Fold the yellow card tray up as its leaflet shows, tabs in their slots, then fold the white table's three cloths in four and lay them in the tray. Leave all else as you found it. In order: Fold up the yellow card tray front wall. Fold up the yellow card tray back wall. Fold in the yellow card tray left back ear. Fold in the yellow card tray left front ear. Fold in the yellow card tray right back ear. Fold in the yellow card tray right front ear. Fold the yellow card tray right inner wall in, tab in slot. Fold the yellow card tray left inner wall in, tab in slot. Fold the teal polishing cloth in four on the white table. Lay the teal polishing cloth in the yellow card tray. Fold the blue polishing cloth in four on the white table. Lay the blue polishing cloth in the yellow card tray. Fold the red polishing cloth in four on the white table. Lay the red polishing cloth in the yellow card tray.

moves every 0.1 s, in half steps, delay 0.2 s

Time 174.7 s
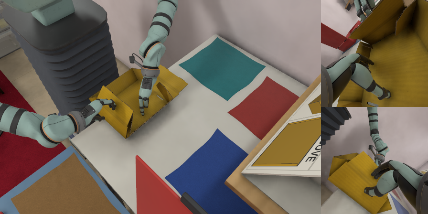C555 R454679369536585537561448560035t513515605i518562605m503563605e361624351 L485695390500600499516501599057t514509602i513415605m505463563e505631482

R475518474489500511500t500495500i500507500m500506500
R474530473487500513500t500498500i500503500m500503500
R472536471487500513500t500494500i500506500m500508500
R468534467488500514500t500497500i500502500m500505500
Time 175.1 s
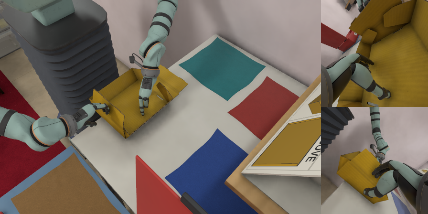C555 R448680363532589532564455563044t512511605i518568605m503568605e358620349 L485695390500600499516501599057t514509602i513415605m505463563e505631482

R464528463487500515500t500494500i500505500m500508500
R461522460486500514500t500497500i500503500
R461516460486498514500t500495500i500505500
R464512463487498513500m500501500
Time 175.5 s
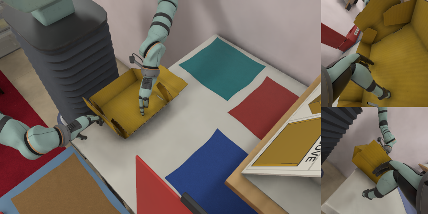C555 R441688355522595523568468566055t512506605i518572605m503575605e358618348 L485695390500600499516501599057t514509602i513415605m505463563e505631482

R471508470491500508500t500496500i500503500
R480502480496500504500i500502500
R490500490497500503500
hold
